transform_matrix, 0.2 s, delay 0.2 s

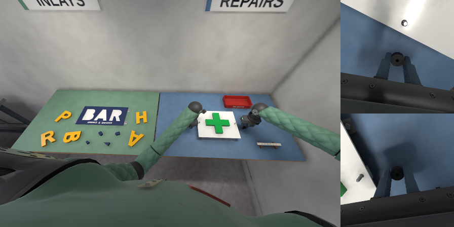R 695 -415 42, 0 0 -100, 15 -99 0, 26. L 622 -30 42, 0 1 -100, -92 -39 0, 26. Base. Camera 131 10 859, 56 13 -82, 22 -98 0
right matrix: 0.989 0.146 -0.004 0.695 0.146 -0.989 0.001 -0.415 -0.004 -0.002 -1.000 0.042; gripper: 0.026
left matrix: 0.393 -0.920 0.001 0.622 -0.920 -0.393 0.007 -0.030 -0.006 -0.004 -1.000 0.042; gripper: 0.026
base: 0.000 0.000 0.000

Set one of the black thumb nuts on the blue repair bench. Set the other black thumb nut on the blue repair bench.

right matrix: 0.985 0.170 0.001 0.695 0.170 -0.985 -0.003 -0.416 0.000 0.003 -1.000 0.015; gripper: 0.042
left matrix: 0.369 -0.929 -0.002 0.623 -0.929 -0.369 0.005 -0.030 -0.005 0.000 -1.000 0.015; gripper: 0.042
